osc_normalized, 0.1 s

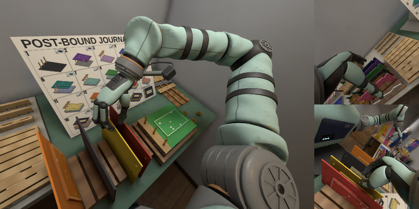R 371 -136 174, -24 8 -97, -4 100 9, 13, tips 13 27 105, 18 52 105, 4 53 105. L 430 270 234, 0 0 -100, -100 0 0, 81, tips 13 10 103, 18 -89 104, 3 -90 105. Base. Head -44 32. Camera 222 -63 412, 41 -59 -69, -66 -72 22

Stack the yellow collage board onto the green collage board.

[0.002, 0.002, -0.038, 0.000, 0.000, 0.000, 0.68, 0.000, 0.000, 0.000, 0.000, 0.000, 0.000, 0.000, 0.000, 0.000, 0.000, 0.000, 0.000, 0.000, 0.000, 0.000, -1.00, 0.000, 0.000, 0.000, 0.000, 0.000, 0.000, 0.000, 0.000, 0.000, 0.000, 0.000, 0.000, 0.000, 0.000]
